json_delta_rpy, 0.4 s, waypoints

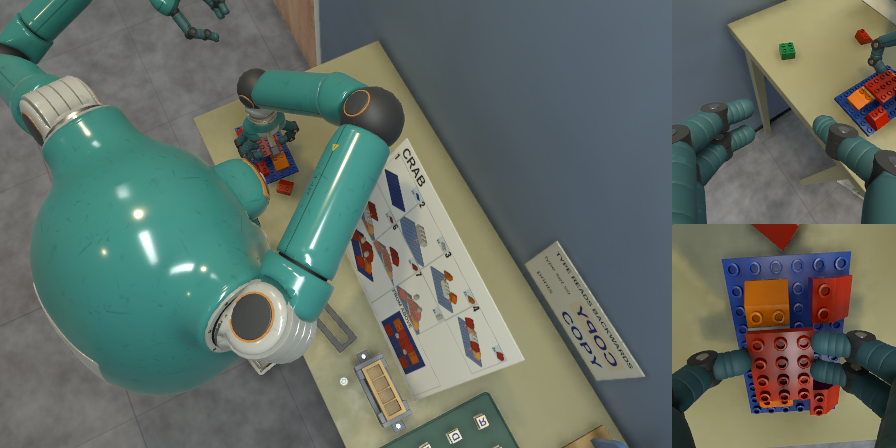R 300 125 35, -2 0 -100, -95 32 2, 40, tips 0 -31 130, 12 26 131, -12 26 131. L 377 365 169, 46 -62 -64, -81 -59 -1, 45, tips 0 31 146, 12 -31 146, -12 -30 147. Base. Camera 37 -369 1130, 22 23 -95, 73 -68 0

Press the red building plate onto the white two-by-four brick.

{"right": {"position": {"x": 0.1, "y": 0.1, "z": -5.9}, "grip": 0.20, "thumb": {"thumb_x": 0.0, "thumb_y": 8.8, "thumb_z": -3.9}, "index": {"index_x": 0.0, "index_y": -8.1, "index_z": -3.1}, "middle": {"middle_x": 0.0, "middle_y": -7.1, "middle_z": -1.5}}, "left": {"position": {"x": -0.1, "y": 0.1, "z": 0.1}}}
